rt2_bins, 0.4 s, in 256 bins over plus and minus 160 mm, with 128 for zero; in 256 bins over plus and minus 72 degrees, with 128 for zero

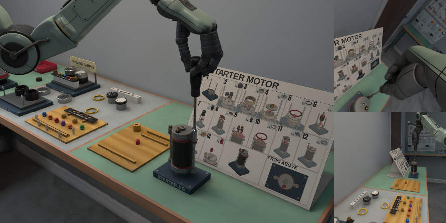R 739 103 331, 0 2 -100, 95 -31 -1, 17, tips 18 43 149, 28 73 150, 6 86 150, -17 67 144. Base. Camera 764 -689 580, -10 90 -42, 99 11 -1

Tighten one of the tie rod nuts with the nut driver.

0 135 128 129 127 128 74 254 129 134 127 128 129 129 128 128 128 128 128 128 128 128 128
